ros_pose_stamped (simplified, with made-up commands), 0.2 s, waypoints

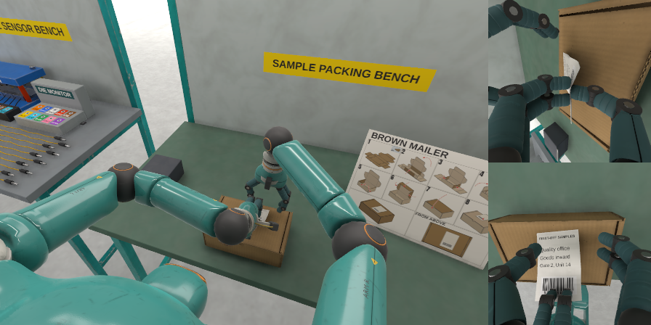R 545 -41 129, -1 9 -100, 7 -99 -9, 76, tips 0 -47 146, 12 46 147, -12 46 147. L 478 -28 134, 71 4 -71, -70 -4 -71, 0, tips 0 8 129, 12 -5 131, -12 -4 129. Base. Camera 22 -185 752, 70 29 -65, 37 -93 -1
right_pose: {position: {x: 0.5454, y: -0.0411, z: 0.1294}, orientation: {x: -0.998, y: -0.033, z: 0.003, w: 0.045}}
right_gripper: {position: 0.0756}
right_thumb: {thumb_x: 0.0000, thumb_y: -0.0470, thumb_z: 0.1457}
right_index: {index_x: 0.0115, index_y: 0.0457, index_z: 0.1468}
right_middle: {middle_x: -0.0115, middle_y: 0.0458, middle_z: 0.1468}
left_pose: {position: {x: 0.4780, y: -0.0280, z: 0.1343}, orientation: {x: -0.669, y: 0.636, z: -0.264, w: 0.278}}
left_gripper: {position: 0.0000}
left_thumb: {thumb_x: 0.0000, thumb_y: 0.0081, thumb_z: 0.1292}
left_index: {index_x: 0.0115, index_y: -0.0054, index_z: 0.1306}
left_middle: {middle_x: -0.0115, middle_y: -0.0045, middle_z: 0.1288}
base: {forward: 0.0000, left: 0.0000, turn_left: 0.000}

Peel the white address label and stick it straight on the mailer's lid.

right_pose: {position: {x: 0.5479, y: -0.0481, z: 0.1303}, orientation: {x: -0.998, y: -0.033, z: 0.003, w: 0.045}}
right_gripper: {position: 0.0759}
right_thumb: {thumb_x: 0.0000, thumb_y: -0.0474, thumb_z: 0.1456}
right_index: {index_x: 0.0115, index_y: 0.0456, index_z: 0.1468}
right_middle: {middle_x: -0.0115, middle_y: 0.0462, middle_z: 0.1468}
left_pose: {position: {x: 0.4848, y: -0.0279, z: 0.1497}, orientation: {x: -0.666, y: 0.640, z: -0.266, w: 0.275}}
left_thumb: {thumb_x: 0.0000, thumb_y: 0.0036, thumb_z: 0.1271}
left_index: {index_x: 0.0115, index_y: -0.0008, index_z: 0.1282}
left_middle: {middle_x: -0.0115, middle_y: 0.0019, middle_z: 0.1242}
base: {forward: 0.0001, left: 0.0001, turn_left: 0.000}
